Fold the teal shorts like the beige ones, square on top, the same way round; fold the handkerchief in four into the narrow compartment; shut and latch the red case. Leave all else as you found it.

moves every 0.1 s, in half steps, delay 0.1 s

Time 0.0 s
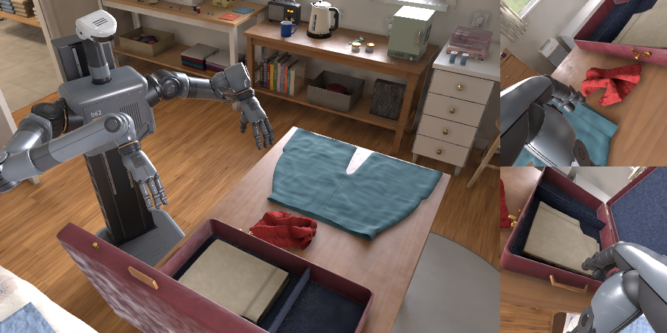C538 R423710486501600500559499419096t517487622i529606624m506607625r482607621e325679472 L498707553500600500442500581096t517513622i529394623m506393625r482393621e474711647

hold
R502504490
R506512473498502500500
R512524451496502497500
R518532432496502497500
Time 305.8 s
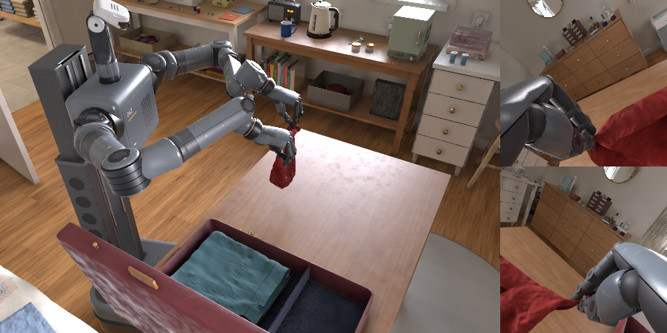C538 R524689503528595513595474481000t512546621i524548624m506553628r487548621e427648433 L533689549525597495405526519000t516461624i524449625m506455624r487453621e467666641

hold
hold
hold
hold
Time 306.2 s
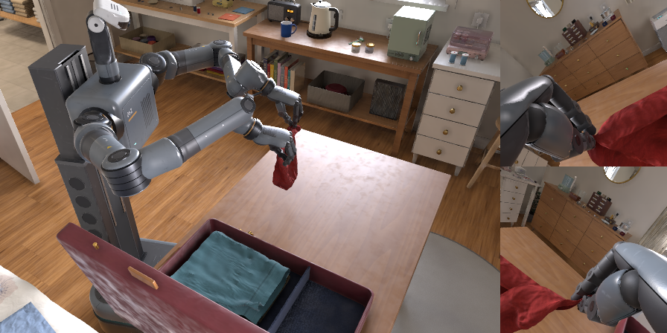C538 R524689503528595513595474481000t512546621i524548624m506553628r487548621e427648433 L533689549525597495405526519000t516461624i524449625m506455624r487453621e467666641

hold
hold
hold
hold
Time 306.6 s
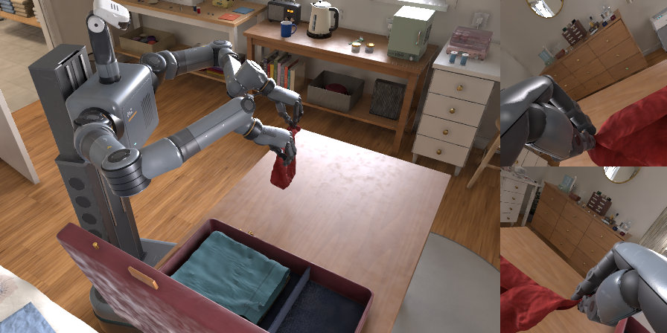C538 R524689503528595513595474481000t512546621i524548624m506553628r487548621e427648433 L533689549525597495405526519000t516461624i524449625m506455624r487453621e467666641

hold
hold
hold
hold
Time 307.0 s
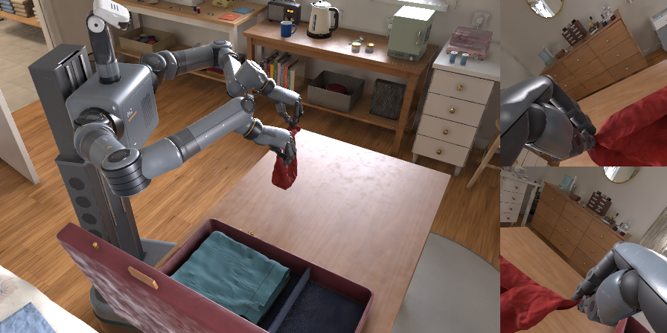C538 R524689502528595513595474481000t512546621i524548624m506553628r487548621e427648433 L533689549525597495405526519000t516461624i524449625m506455624r487453621e467666641

hold
hold
hold
hold
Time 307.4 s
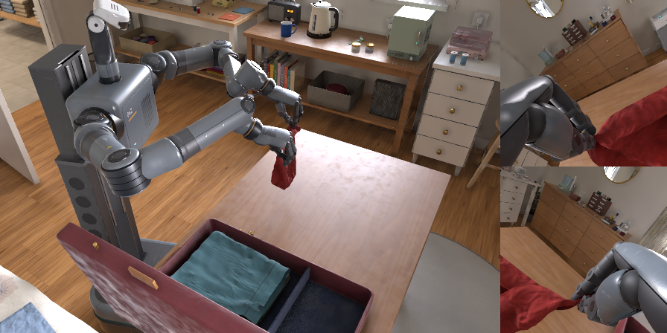C538 R524689502528595513595474481000t512546621i524548624m506553628r487548621e427648433 L533689549525597495405526519000t516461624i524449625m506455624r487453621e467666641

hold
hold
hold
hold
hold
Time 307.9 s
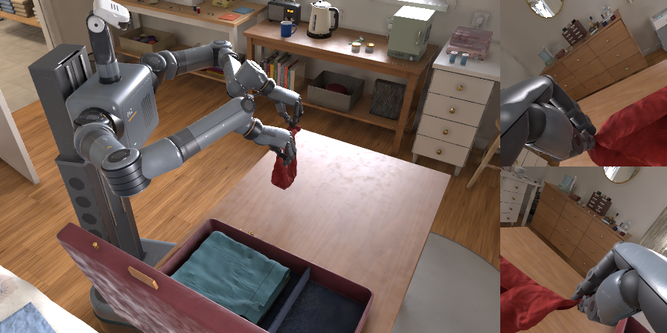C538 R524689502528595513595474481000t512546621i524548624m506553628r487548621e427648433 L533689549525597495405526519000t516461624i524449625m506455624r487453621e467666641

hold
hold
hold
hold
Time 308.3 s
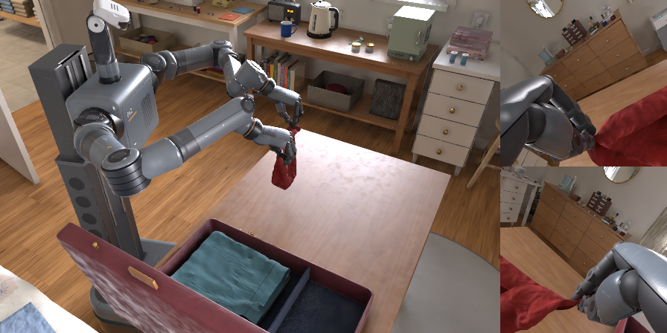C538 R524689503528595513595474481000t512546621i524548624m506553628r487548621e427648433 L533689549525597495405526519000t516461624i524449625m506455624r487453621e467666641

R501510504 L500486500
R504524513 L500470502
R504538521e520506514 L500452500e503474496
R506546530 L500440498e506468493
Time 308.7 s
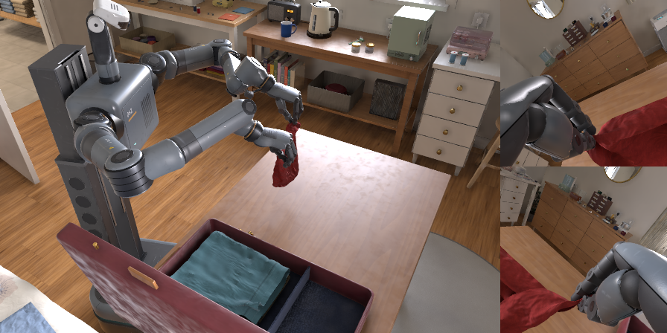C538 R524694505528595513595474481000t512546621i524548624m506553628r487548621e430649434 L533683549526597495405526519000t516461624i524449625m506455624r487453621e468664641

R506546540 L498436491
R507542544 L497440485
R508532540 L497454483
R506522532 L497470485
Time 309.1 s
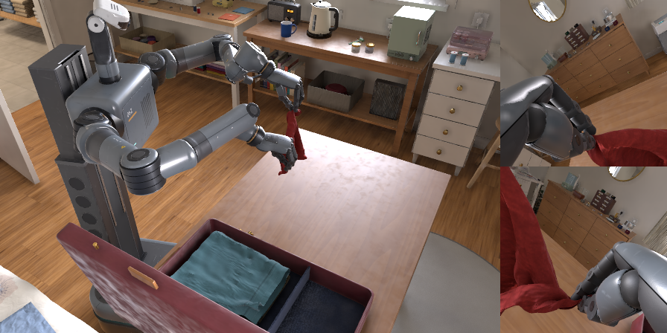C538 R526703514528595513595474481000t512546621i524548624m506553628r487548621e437652439 L532671546525597495405526519000t516461624i524449625m506455624r487453621e470659637

R503510517 L498484491
hold
hold
hold
